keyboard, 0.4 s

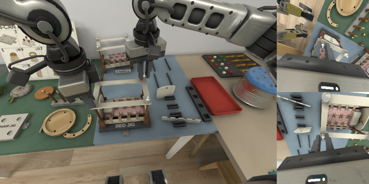R 21 259 309, 0 100 0, -92 0 -39, 16. L -139 259 192, -1 100 0, -34 0 94, 16. Base. Head -6 49. Camera 443, 0 75 66, 100 0 0

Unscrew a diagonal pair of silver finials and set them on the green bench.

R> d1 r8 e1 x16 L> r10 w1 x16
